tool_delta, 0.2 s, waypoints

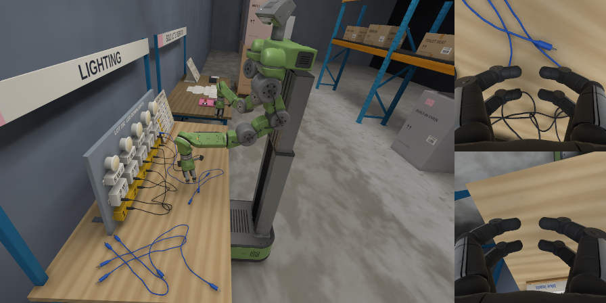R 3 717 1636, 0 100 0, -17 0 -99, 22, tips 18 -19 131, 18 19 131, -18 19 131, -18 -20 131. L -132 778 908, 10 99 4, 38 0 -93, 22, tips 19 19 130, 18 -19 131, -18 -19 130, -18 19 130. Base. Camera 1636, 5 54 84, 100 -10 0

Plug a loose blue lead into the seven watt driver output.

R500500500500500500499t500500500i500500500m500501500r500500500 L488530496503496469500t500500501i500500500m500500500r500500500 B500500500
